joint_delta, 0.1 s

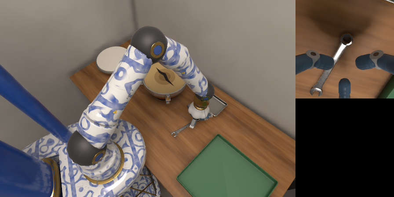R joints -29 50 -24 105 38 31 60, 514 79 808, 2 1 -100, 16 -99 0, 34, tips 0 -25 132, 22 12 133, -22 12 133. Torso joints 568. Base. Camera 199 -245 1642, 14 54 -83, 93 -35 -7

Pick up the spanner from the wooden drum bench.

R500498500503500498498500t500500500i500500500m500500500 B522507500
